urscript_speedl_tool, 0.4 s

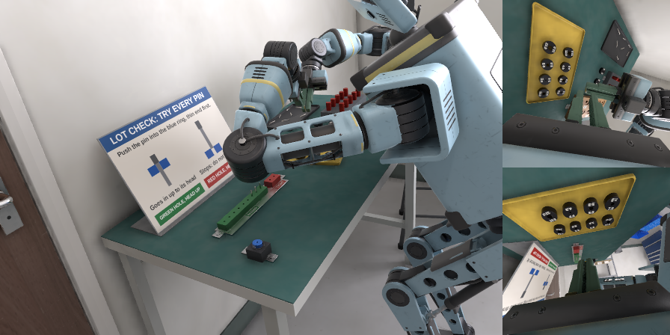R 106 429 1249, -25 65 -72, 95 1 -32, 3. L 83 384 1202, 20 78 59, 25 -63 74, 12. Base. Camera 575, -7 44 90, 99 16 0

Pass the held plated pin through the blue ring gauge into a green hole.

speedl(in_tool([0.001, 0.000, 0.001, 0.00, 0.00, 0.00]), a=5) # right
rq_move(255) # right
speedl(in_tool([-0.003, 0.005, 0.042, -0.01, 0.00, 0.01]), a=5) # left
rq_move(226) # left
set_base([0.000, 0.000, 0.000])
